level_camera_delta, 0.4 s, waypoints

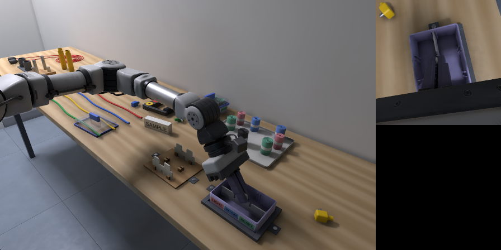R 140 459 440, 45 78 -42, -69 0 -72, 2. Base. Camera 499, 1 51 86, 100 -1 0

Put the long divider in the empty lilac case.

R500501500500500500515 B500500500
